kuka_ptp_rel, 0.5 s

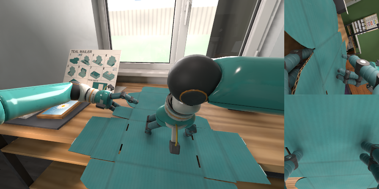R joints 65 32 -69 106 33 -85 -5, 479 -30 815, 49 4 -87, 1 100 5, 100, tips 0 -59 146, 12 58 147, -12 58 147. L joints 51 30 -26 45 119 -75 58, 569 104 841, 8 -96 -28, -40 -28 87, 60, tips 0 39 146, 12 -38 147, -12 -38 147. Torso joints 477. Base. Head 8 24. Camera 200 13 1064, 90 13 -41, 14 -99 0

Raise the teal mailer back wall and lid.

R: PTP_REL {A1 -1.27, A2 -0.86, A3 -1.07, A4 -3.18, A5 -1.70, A6 2.91, A7 -0.61}
R: GRIP(99.9)
L: PTP_REL {A1 0.29, A2 -0.09, A3 -0.04, A4 -0.46, A5 0.04, A6 -0.12, A7 -0.15}
L: GRIP(49.9)
L: SET_index({index_x 0.0, index_y 1.1, index_z 0.0})
